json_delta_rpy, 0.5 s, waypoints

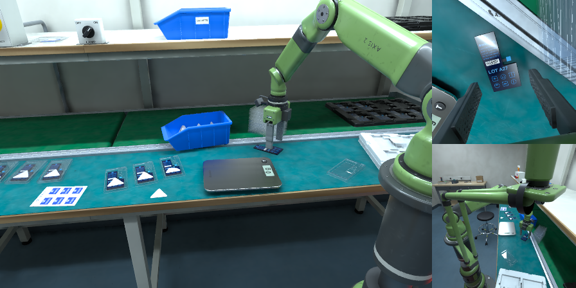R 444 -251 33, 0 0 -100, 6 -100 0, 70. Camera 23 581 490, 57 -69 -45, -78 -63 -2

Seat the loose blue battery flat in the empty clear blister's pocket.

{"arm": {"position": {"x": 3.2, "y": 1.1, "z": -28.3}}}
